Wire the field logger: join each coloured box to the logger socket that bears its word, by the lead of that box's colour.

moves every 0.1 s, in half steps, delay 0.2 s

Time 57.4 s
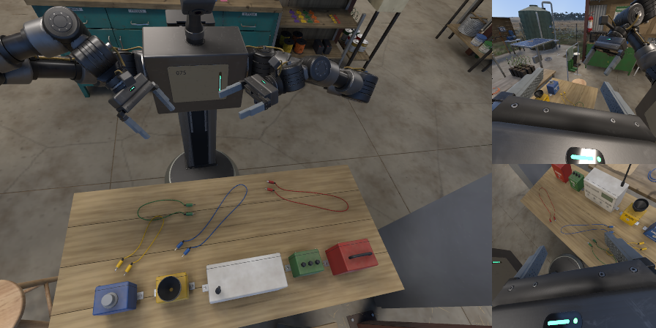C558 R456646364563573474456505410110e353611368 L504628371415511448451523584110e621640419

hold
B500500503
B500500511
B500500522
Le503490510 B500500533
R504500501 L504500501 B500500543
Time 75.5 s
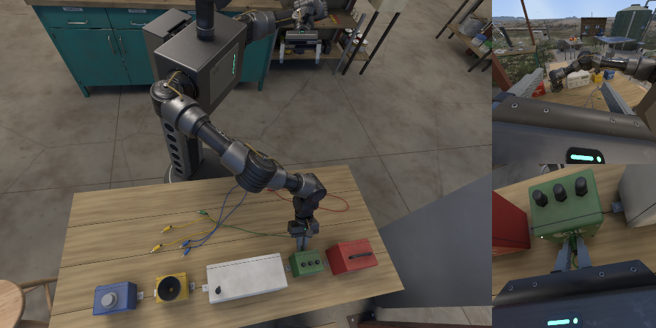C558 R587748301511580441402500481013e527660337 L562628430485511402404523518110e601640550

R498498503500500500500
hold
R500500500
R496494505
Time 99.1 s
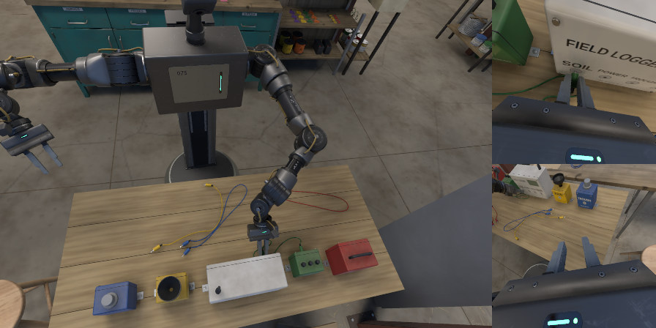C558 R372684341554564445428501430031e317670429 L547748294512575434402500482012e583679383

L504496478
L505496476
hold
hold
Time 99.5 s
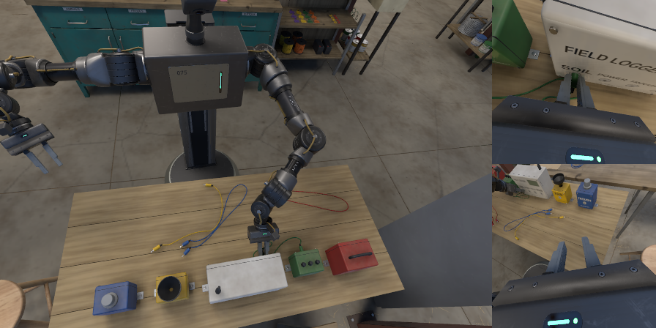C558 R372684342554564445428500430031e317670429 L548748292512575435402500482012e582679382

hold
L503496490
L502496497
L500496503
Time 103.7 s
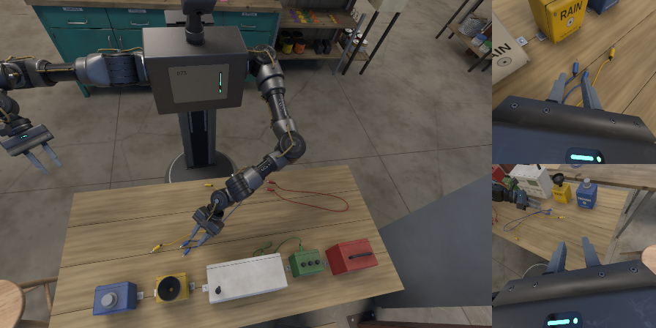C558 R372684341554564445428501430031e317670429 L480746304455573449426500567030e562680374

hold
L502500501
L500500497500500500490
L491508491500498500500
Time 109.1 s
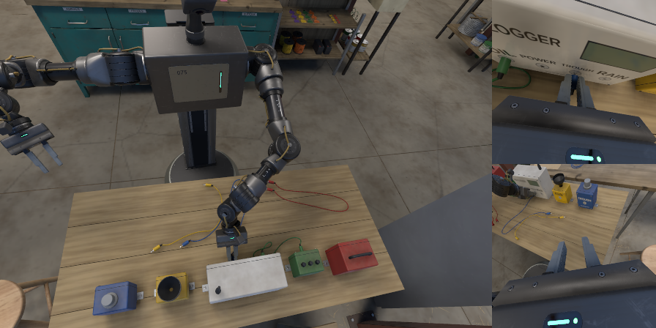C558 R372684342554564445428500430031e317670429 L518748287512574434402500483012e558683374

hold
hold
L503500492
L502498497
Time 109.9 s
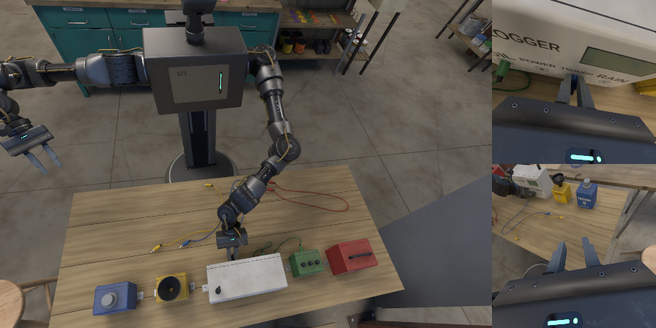C558 R372684341554564445428501430031e317670429 L518748286512573433402500482012e559683374

hold
hold
L500498500
hold
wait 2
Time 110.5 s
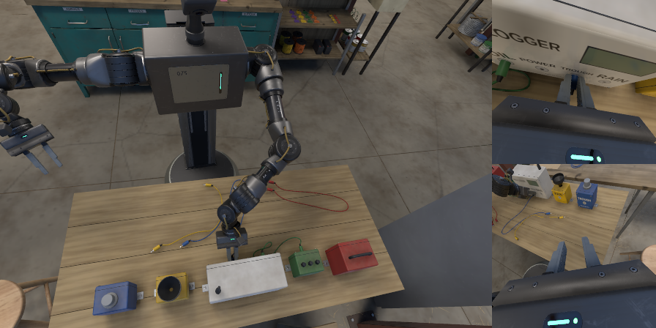C558 R372684341554564445428501430031e317670429 L518748286512573433402500482012e558683374

L500498503498500499518
hold
hold
hold
hold
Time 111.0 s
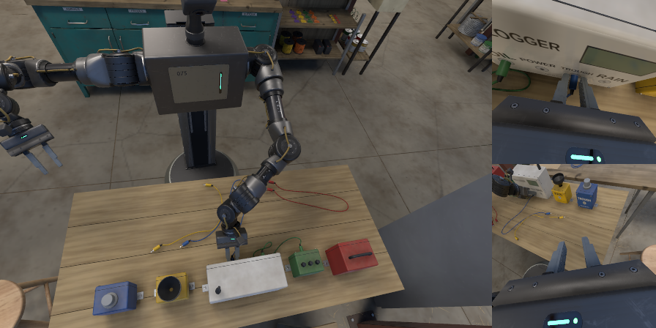C558 R372684341554564445428501430031e317670429 L518747286512573432402500482030e559683374

L499494512502500501500
L497482528
L493472547500514500500
L490470562500532500500
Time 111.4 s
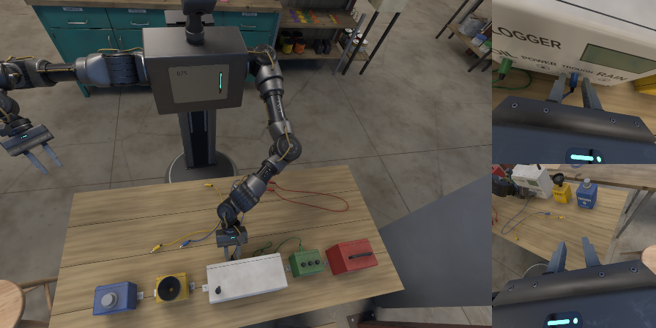C558 R372684341554564445428501430031e317670429 L518746289512573433402500482030e561683375

L492474576500546500500
L490478589503554500500
L487482597503558500500
L484484597502560501500
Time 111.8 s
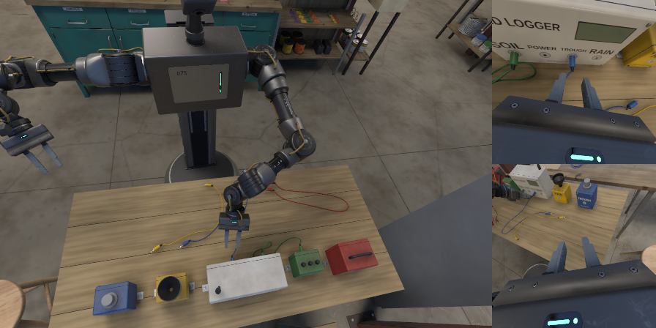C558 R372684341554564445428501430031e317670429 L516740304492573432401500511030e578680381

L483490599502560501500
L483494599503560500500
L483498599503560500500
L483498599503560500500
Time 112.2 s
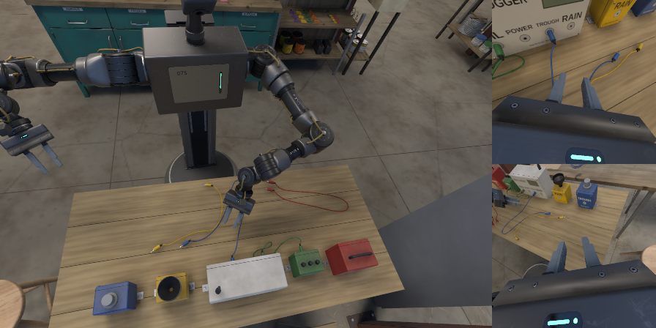C558 R372684341554564445428501430031e317670429 L512738325466574442414500551030e594679390

L481502600500560500500
L481504597500558500500
L480510599503558500500
L478512598503560500500
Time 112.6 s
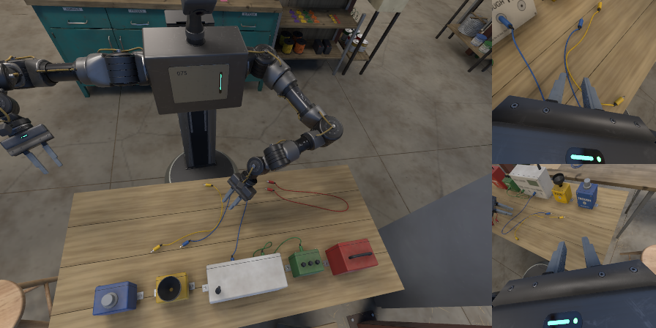C558 R372684341554564445428501430031e317670429 L509738345446575461442501581030e602679398

L478518588501556498500e506496505
L480520575500548500500
L480522557500540500500
L482524541500532500500
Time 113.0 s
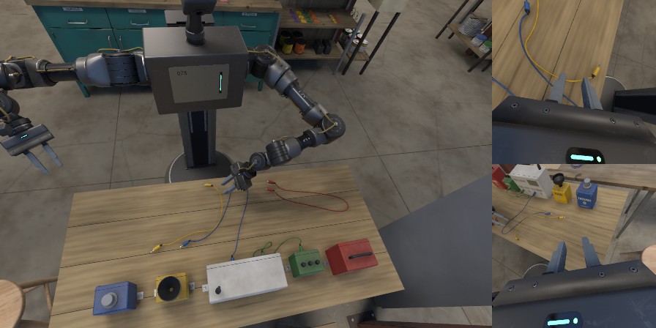C558 R372684341554564445428501430031e317670429 L504741363436575484477501597030e604678400

L486522527501522498500
L491518513503514500500
L495510504502508501500
hold
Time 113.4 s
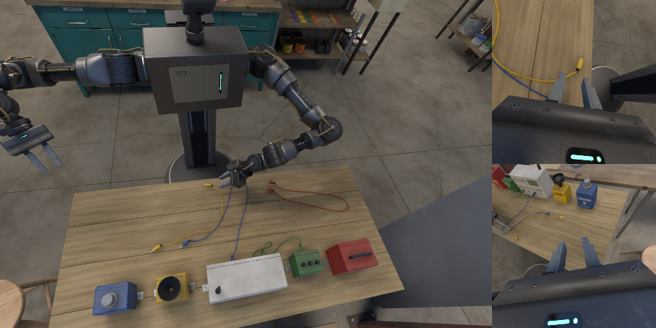C558 R372684341554564445428501430031e317670429 L501746370435576496494500600030e602680398

hold
L486508502500502500500
L470516503500506500500
L456526505500510500500
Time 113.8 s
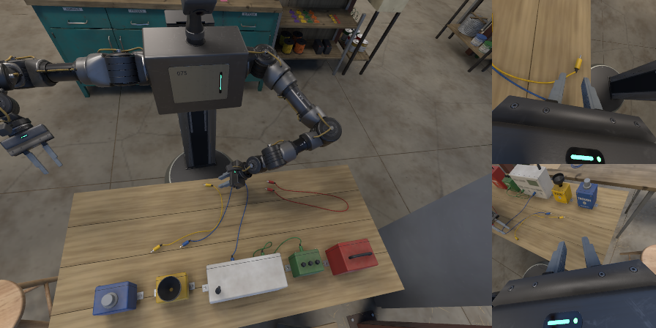C558 R372684341554564445428501430031e317670429 L500747370434575498496500600030e601681397

L453532503498510499500
L458536504498510499500
L466534502500508500500
L478526504500506500500
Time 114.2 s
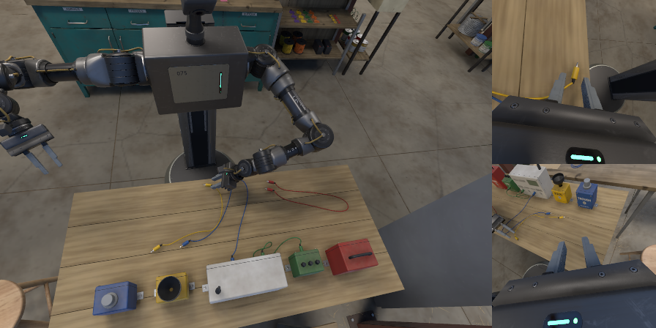C558 R372684341554564445428501430031e317670429 L491753370435576502504500600030e592686392

L489516502
L497508500500502500500
hold
hold
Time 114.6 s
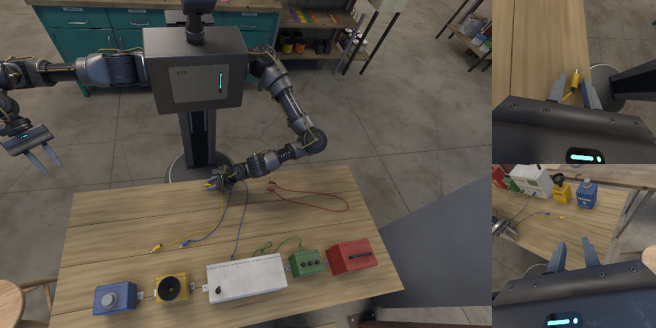C558 R372684341554564445428501430031e317670429 L488757371435575504507500600030e589689391

L500500500500500500469
hold
hold
hold
hold
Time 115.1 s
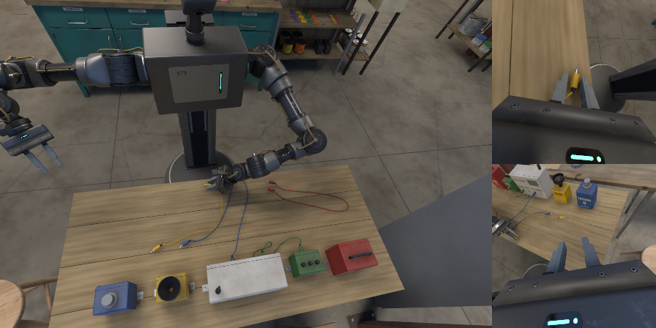C558 R372684341554564445428501430031e317670429 L488757371434575505507500600013e589689391

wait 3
L503486492500496500500
L507470483500488500500
L512460469500474500500
L515458456500462500500
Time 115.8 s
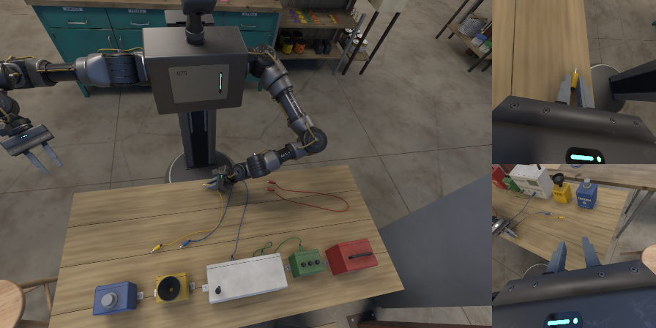C558 R372684341554564445428501430031e317670429 L488754369434575502503500600012e590688391

L518458439500450500500
L518462424500442500500
L518472414500438500500e498488493
L516480410498438499500e486490485
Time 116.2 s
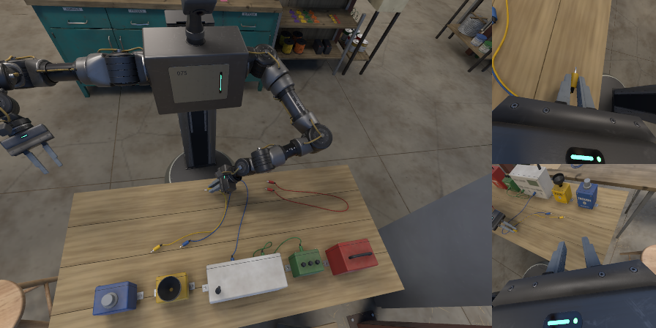C558 R372684341554564445428501430031e317670429 L492746357437576481470500595012e593685392

L514488409498438499500e475496480
L514494409500438500500e466500475
L514500409500440500500e457502471
L513502411498440499500e446502466
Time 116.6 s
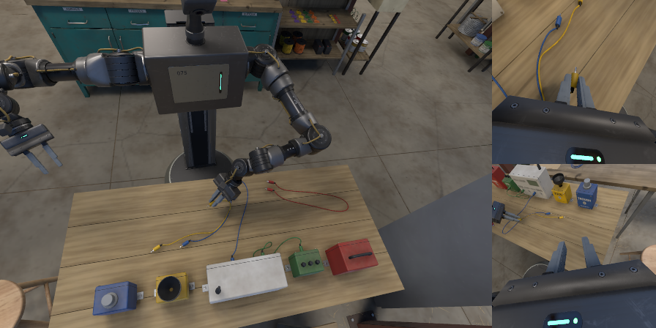C558 R372684341554564445428501430031e317670429 L495743338452576456431499573012e588683388

L513504411498438499500
L513508411498438499500
L513510408498438499500
L513512411500440500500
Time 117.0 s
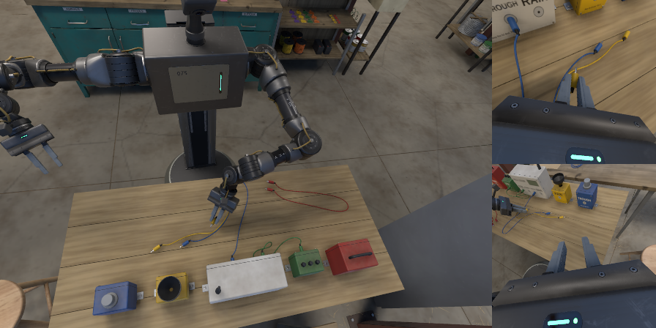C558 R372684341554564445428501430031e317670429 L498744319476575439407499537012e576684381

L510512421501446498500
L511512431501452498500
L508510444500460497500
L508508459498470499500
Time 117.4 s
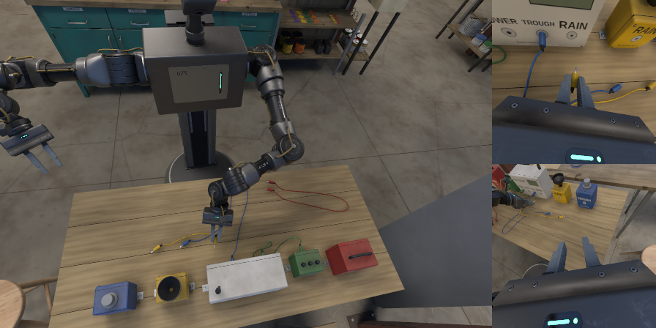C558 R372684341554564445428501430031e317670429 L501746302501576435400499498012e558685375

L505506469500482500500
L504504478500490500500
L503502490
hold
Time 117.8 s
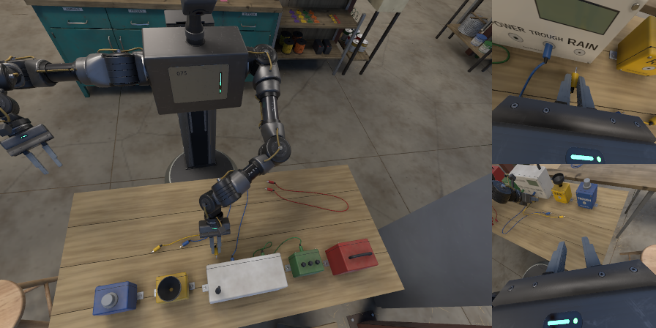C558 R372684341554564445428501430031e317670429 L502748295512576436402500482012e548685373

L500500500
L500500500
hold
hold
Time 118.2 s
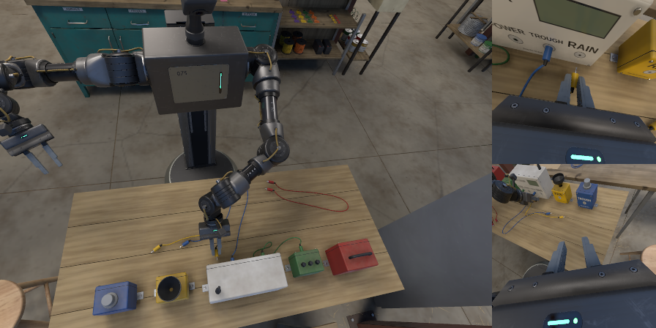C558 R372684341554564445428501430031e317670429 L502748294512575436402500482012e548685373

hold
hold
hold
hold
L502500487
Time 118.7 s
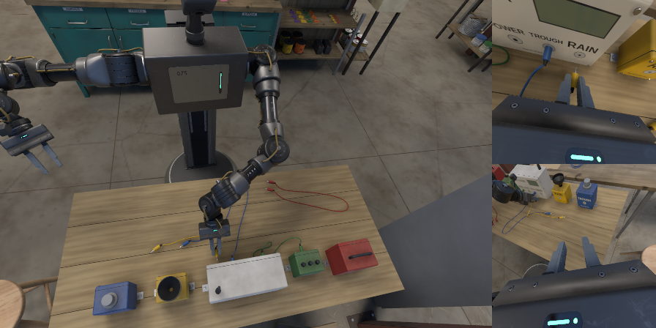C558 R372684341554564445428501430031e317670429 L502748294512575436402500482012e548685373

L502500474
L502500470
L503498475
L503498482
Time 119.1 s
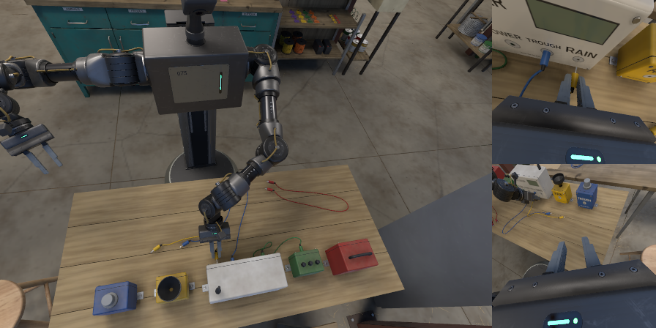C558 R372684341554564445428501430031e317670429 L502748290512576436402500482012e546684372

L502500487
L503500490
L504500488
L503500485
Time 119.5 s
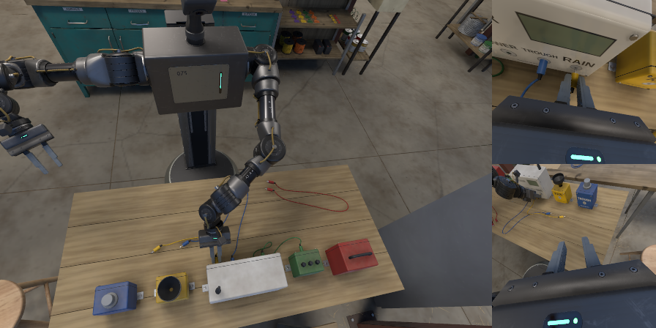C558 R372684341554564445428501430031e317670429 L503748287512576436402500482012e544683372

L505500484
L505500484
L504500481
L505500476
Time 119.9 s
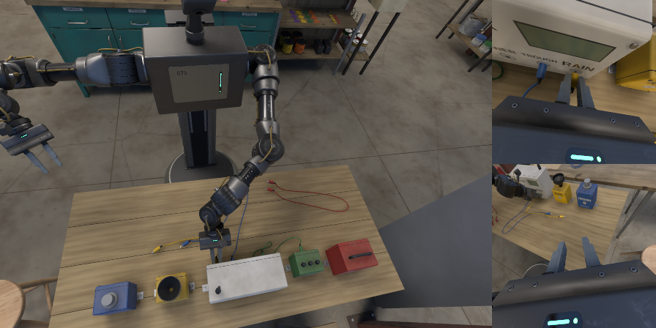C558 R372684342554564445428500430031e317670429 L503748286512576436402500482012e542682371

L506500472
hold
hold
hold
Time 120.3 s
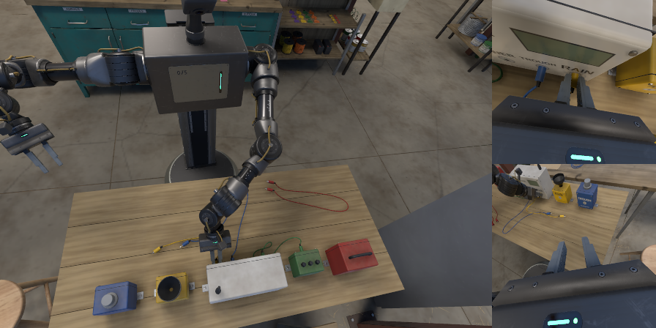C558 R372684342554564445428500430031e317670429 L503748284512577437402500482012e540681371

hold
L504500488
L502500497
L502500501
L499500504
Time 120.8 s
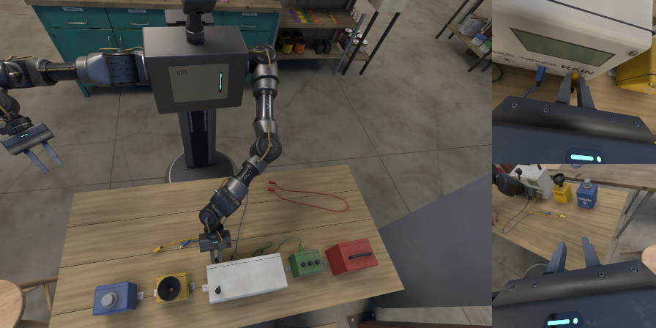C558 R372684342554564445428500430031e317670429 L503748284512577437402500482012e541682371

L499500504
hold
hold
L500500500
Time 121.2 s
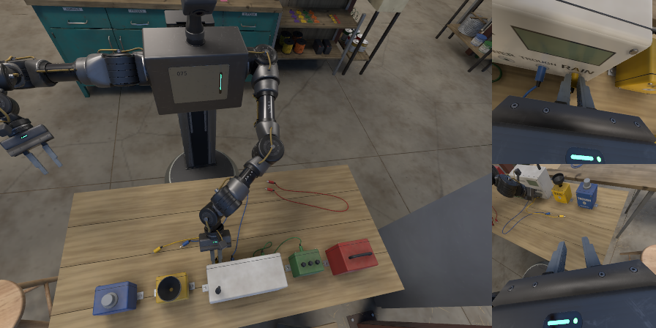C558 R372684341554564445428501430031e317670429 L503748284512575435402500482012e542682371

hold
hold
hold
L500500503500500500518
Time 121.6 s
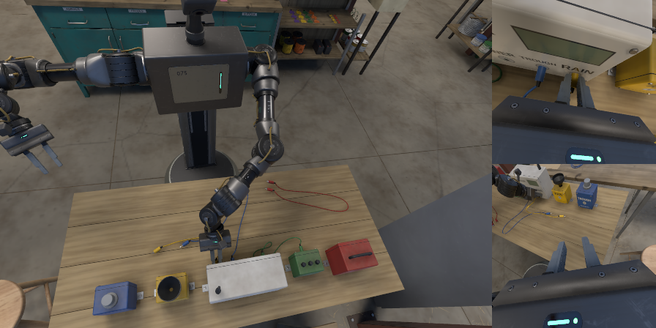C558 R372684341554564445428501430031e317670429 L503748284512575435402500482012e542682371

hold
hold
hold
hold
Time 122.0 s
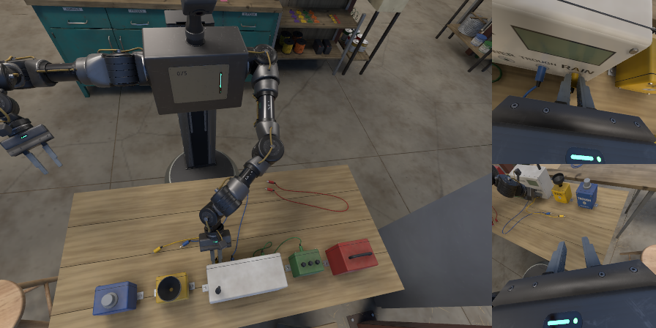C558 R372684341554564445428501430031e317670429 L503748284512575435402500482013e542682371

L500498500
hold
L502490511
L507480528500502500500
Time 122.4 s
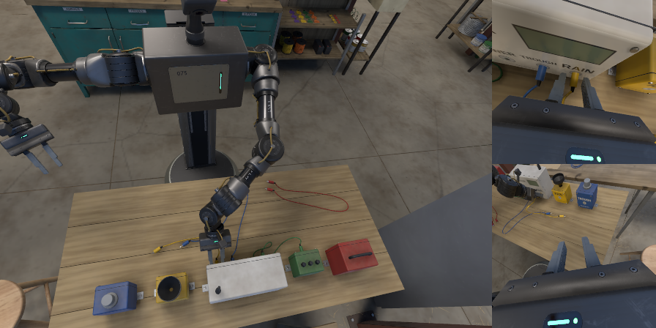C558 R372684341554564445428501430031e317670429 L503748285512575435402500482030e542682371

L521472545500516500500
L535472558500534500500
L553474570500548500500
L566478580502556501500
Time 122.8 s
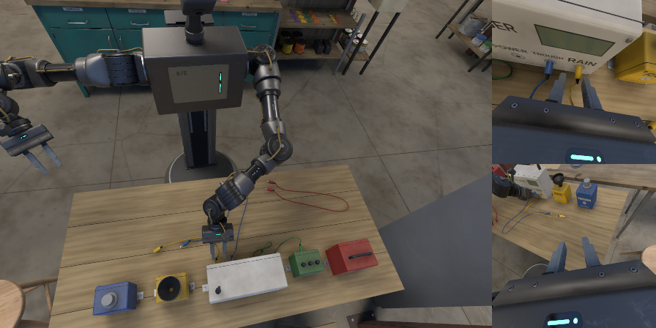C558 R372684341554564445428501430031e317670429 L507743293505575434400500493030e557681373

L572484585502560501500
L574486586502562501500
L574490586502562501500
L575492584500562500500
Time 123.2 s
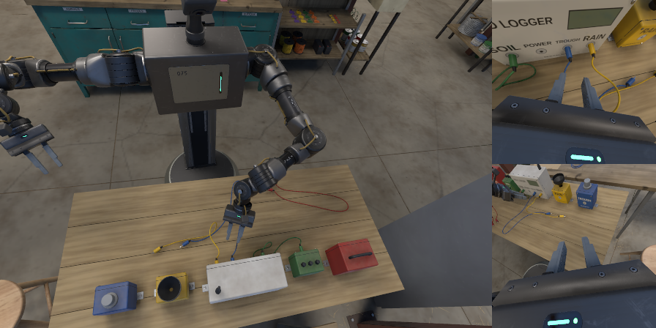C558 R372684341554564445428501430031e317670429 L521739310478575438406500534030e589678386

L576496583500564500500
L577496581502564501500
L577498581502562501500
L577500581501560498500
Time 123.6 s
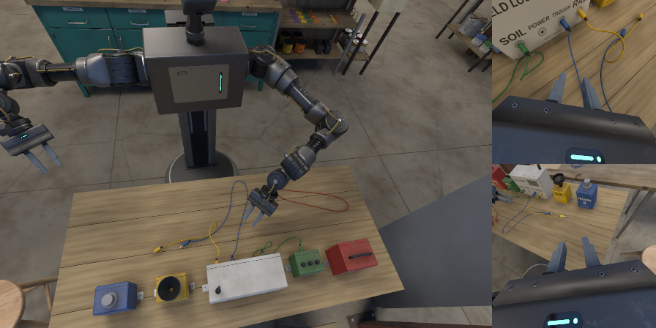C558 R372684341554564445428501430031e317670429 L536738327454576454430500571030e609674404

L577504581501562498500
L578506579502562501500
L578508579502562501500
L579512582500562500500
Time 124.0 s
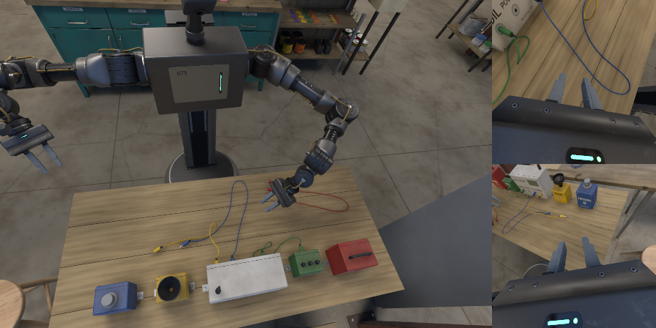C558 R372684341554564445428501430031e317670429 L552738344439576478466500594030e618668415

L569514575500556500500
L561518566500550500500
L546520553503542500500
L534522542503534500500
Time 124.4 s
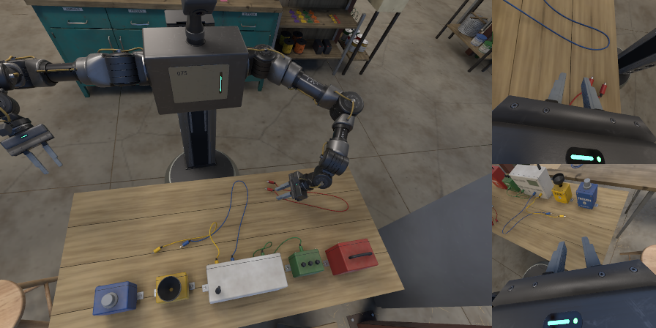C558 R372684341554564445428501430031e317670429 L566741360436576503505501600030e619663416

L519522529500524500500
L508520516500516500500
L500512507501510498500
hold
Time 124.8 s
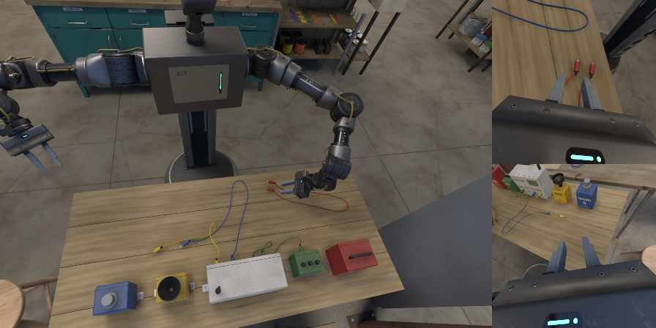C558 R372684341554564445428501430031e317670429 L571746366437576515524500597030e617662413

L500500500
hold
hold
L490506503500498500500
L478516506500496500500
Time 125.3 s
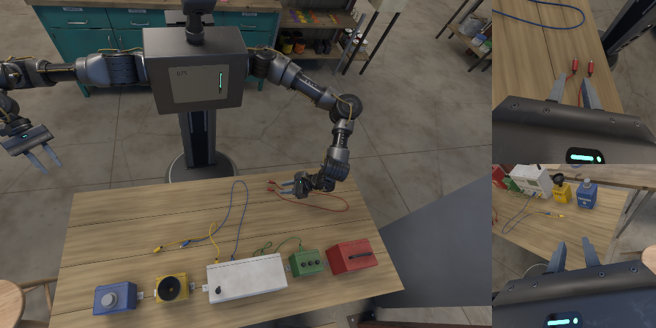C558 R372684341554564445428501430031e317670429 L571746367438577517526500597030e616662412

L466526510499494502500
L460534511499494502500
L462536512500494500500
L470532508500494500500
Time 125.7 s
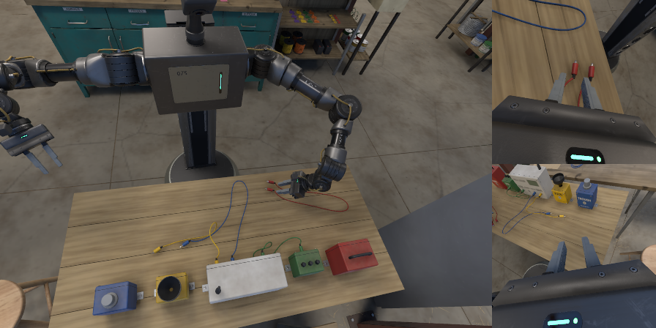C558 R372684341554564445428501430031e317670429 L566750368437576515523500597030e617667414

L479526505
L488518503500498500500
L494508501
hold
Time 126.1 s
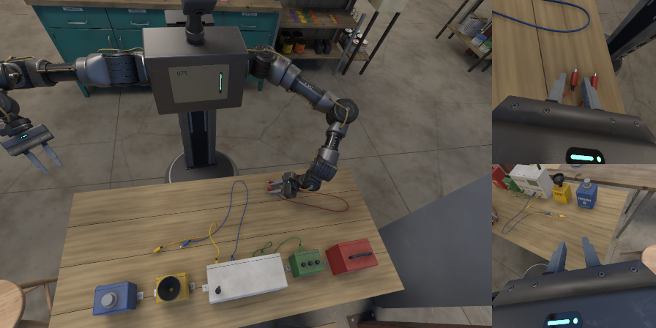C558 R372684341554564445428501430031e317670429 L560756369437576513520500598030e617671414

hold
L500500500500500500469
hold
hold
hold
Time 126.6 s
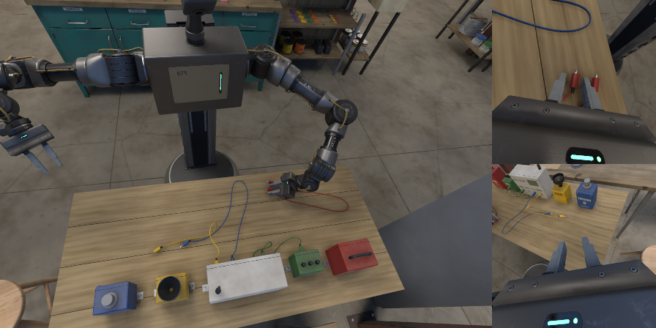C558 R372684341554564445428501430031e317670429 L560757369437576513519500598023e617671414

hold
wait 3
L499486494500496500500
L498472486500490500500
L493462475500476500500
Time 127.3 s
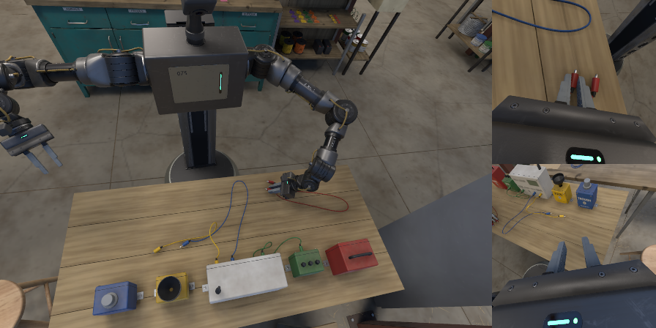C558 R372684341554564445428501430031e317670429 L560757369437576513519500598012e617671414

L488460466500462500500
L478460452500452500500e516494529
L471462442499446502500
L464468434499442502500
